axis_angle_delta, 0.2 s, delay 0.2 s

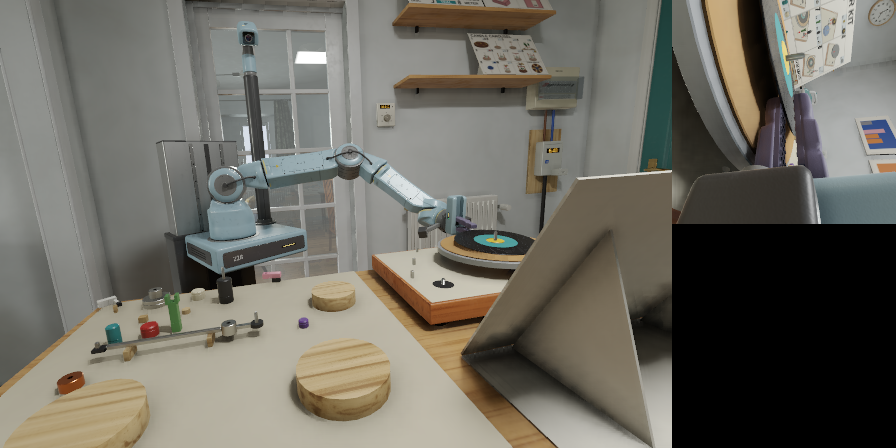R 701 349 103, 86 -50 -8, 7 -4 100, 8. Base. Camera 1045 -413 287, -73 65 -19, 67 74 -5

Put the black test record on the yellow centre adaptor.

position: -1.8 1.1 0.0; gripper: 0.9
base: 0.0 0.0 0.0
